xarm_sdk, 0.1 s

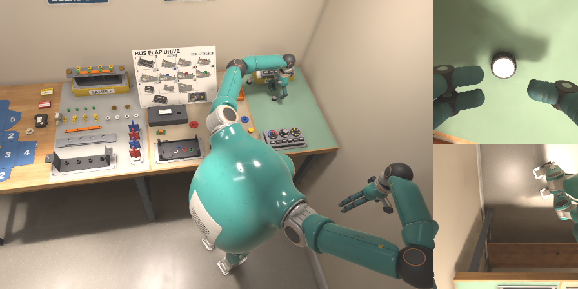R 290 -301 245, 0 0 -100, -93 36 0, 126, tips 0 -75 146, 12 74 147, -12 74 147. L 553 402 50, -1 0 -100, -3 -100 0, 36, tips 0 27 130, 12 -26 131, -12 -26 130. Base. Camera -451 -279 1217, 37 41 -83, 82 -57 8
right.set_servo_cartesian([290.3, -300.5, 245.3, 179.9, -0.2, -111.2])
right.set_gripper_position(850)
right.move_thumb(0.0, -74.9, 145.6)
right.move_index(11.5, 73.7, 146.7)
right.move_middle(-11.5, 73.7, 146.7)
left.set_servo_cartesian([553.2, 401.7, 49.6, 179.9, 0.7, -1.9])
left.set_gripper_position(243)
left.move_thumb(0.0, 27.3, 129.8)
left.move_index(11.5, -26.1, 130.8)
left.move_middle(-11.5, -25.8, 130.4)
base.move(0.0, 0.0, 0.0)

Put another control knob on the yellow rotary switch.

right.set_servo_cartesian([290.5, -300.7, 244.8, 179.9, -0.2, -111.2])
right.move_index(11.5, 73.6, 146.8)
right.move_middle(-11.5, 73.6, 146.8)
left.set_servo_cartesian([553.7, 403.2, 48.9, 180.0, 0.6, -2.0])
left.set_gripper_position(247)
left.move_thumb(0.0, 27.9, 130.4)
left.move_index(11.5, -26.4, 130.9)
left.move_middle(-11.5, -25.9, 130.2)
base.move(-0.1, 0.0, 0.0)
